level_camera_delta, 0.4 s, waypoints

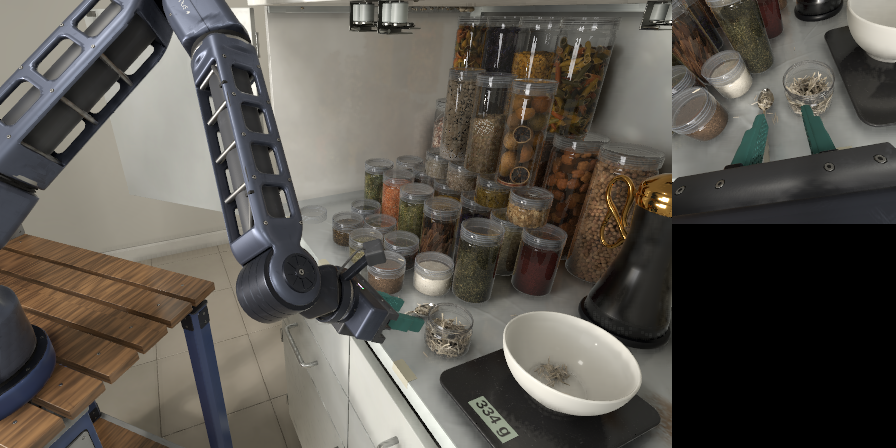R 102 403 481, 77 52 38, 44 0 -90, 41. Camera 453, 0 46 89, 100 0 0

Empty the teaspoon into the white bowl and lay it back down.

R487532533499506503479
